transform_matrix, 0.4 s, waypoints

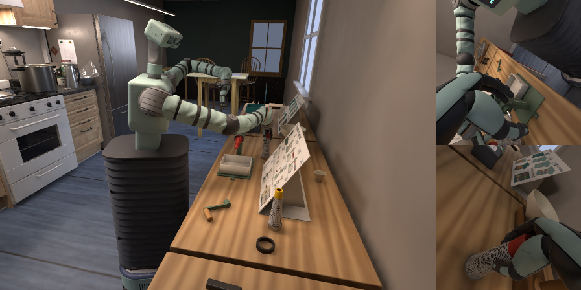R 617 57 110, 0 0 -100, 66 75 0, 23, tips 13 23 104, 20 58 105, 5 59 105. L 404 239 271, 22 -9 -97, 39 92 0, 45, tips 13 -10 104, 20 -68 106, 6 -68 105. Base. Camera 186 -1186 598, 11 92 -37, 99 -12 2
right matrix: -0.751 0.661 0.001 0.617 0.661 0.751 0.000 0.057 -0.001 0.001 -1.000 0.110; gripper: 0.023; thumb: 0.013 0.023 0.104; index: 0.020 0.058 0.105; middle: 0.005 0.059 0.105
left matrix: -0.896 0.388 0.216 0.404 0.378 0.921 -0.090 0.239 -0.234 0.001 -0.972 0.271; gripper: 0.045; thumb: 0.013 -0.010 0.104; index: 0.020 -0.068 0.106; middle: 0.006 -0.068 0.105
base: 0.000 0.000 0.000

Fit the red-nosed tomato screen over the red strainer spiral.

right matrix: -0.751 0.661 0.001 0.617 0.661 0.751 0.000 0.057 -0.001 0.001 -1.000 0.140; gripper: 0.008; thumb: 0.016 0.052 0.092; index: 0.018 0.041 0.100; middle: 0.005 0.041 0.098
left matrix: -0.896 0.388 0.215 0.404 0.378 0.921 -0.089 0.239 -0.233 0.001 -0.973 0.271; thumb: 0.012 -0.010 0.104; index: 0.020 -0.068 0.105
